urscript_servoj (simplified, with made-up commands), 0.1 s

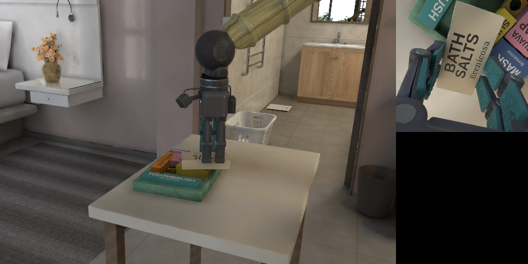R joints 133 17 34 95 -43 -57 14, 781 -94 86, -1 -1 -100, 48 -88 0, 54. Torso joints 510. Camera 465 686 394, 39 -87 -30, -91 -42 3
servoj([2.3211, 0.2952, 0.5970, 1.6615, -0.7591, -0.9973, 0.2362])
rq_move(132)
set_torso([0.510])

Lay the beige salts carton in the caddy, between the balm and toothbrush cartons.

servoj([2.3035, 0.2177, 0.5654, 1.5778, -0.6789, -0.9825, 0.4270])
rq_move(140)
